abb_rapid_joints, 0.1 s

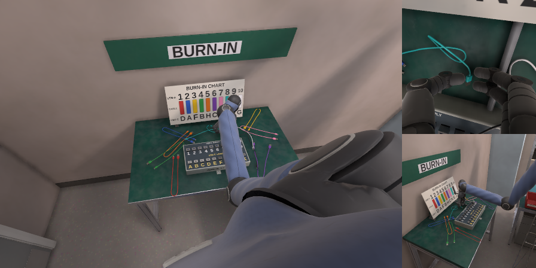R joints 17 10 29 82 40 -104 41, 681 -616 23, 8 14 -99, -34 -92 -16, 16, tips 0 -19 158, 15 19 160, -15 19 160. Torso joints 941. Base. Head -35 50. Camera 119 -51 952, 52 -36 -77, -57 -82 0
MoveAbsJ [16.9,9.7,28.9,81.7,40.0,-104.5,41.0], vmax, fine, tool0;
g_MoveTo 15.8;
Set_thumb [0.0,-19.4,158.5];
Set_index [15.2,19.0,160.2];
Set_middle [-15.2,18.9,160.1];
Set_torso [941.4];
Set_base [0.0,0.0,0.0];
Set_head [-34.9,50.1];

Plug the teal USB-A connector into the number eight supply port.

MoveAbsJ [16.8,9.9,28.6,81.7,39.9,-104.6,41.2], vmax, fine, tool0;
g_MoveTo 8.9;
Set_thumb [0.0,-17.1,158.5];
Set_index [15.2,14.6,160.2];
Set_middle [-15.2,14.5,160.1];
Set_head [-34.8,50.0];
